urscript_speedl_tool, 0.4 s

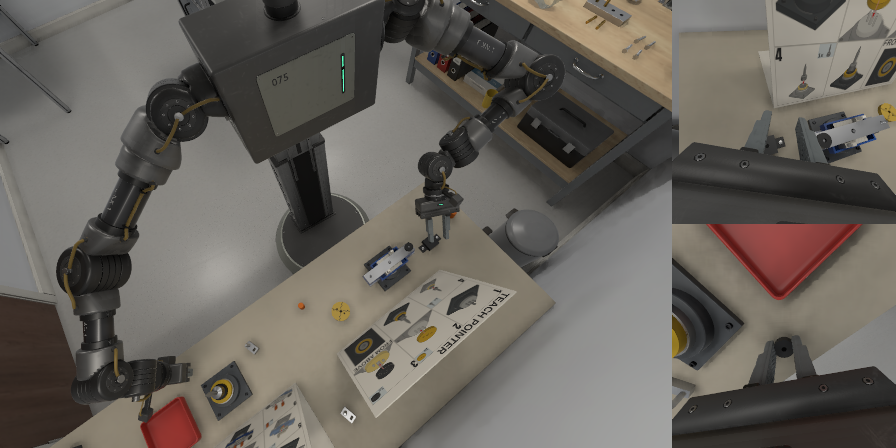R -486 972 -49, 0 100 0, -99 0 -12, 23. L 264 860 323, 14 71 -69, -98 0 -20, 35. Base. Camera 1837, -4 92 39, 100 4 0

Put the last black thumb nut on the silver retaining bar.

speedl(in_tool([-0.059, -0.182, -0.069, 0.00, -0.01, -0.41]), a=5) # right
rq_move(255) # right
speedl(in_tool([0.000, 0.000, 0.000, 0.00, 0.00, 0.00]), a=5) # left
rq_move(174) # left
set_base([0.000, 0.000, 0.000])
